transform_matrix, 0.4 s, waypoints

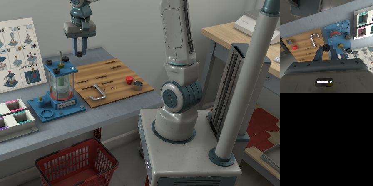R 413 -276 1106, 1 0 -100, 95 31 1, 24. Base. Camera 406 967 1750, -17 -82 -55, -99 13 12
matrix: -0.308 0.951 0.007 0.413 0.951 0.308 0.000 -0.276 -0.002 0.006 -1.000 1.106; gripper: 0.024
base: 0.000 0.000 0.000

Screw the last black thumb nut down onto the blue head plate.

matrix: -0.451 0.892 0.004 0.435 0.892 0.451 0.000 -0.266 -0.002 0.003 -1.000 1.086; gripper: 0.019
base: 0.000 0.000 -0.001
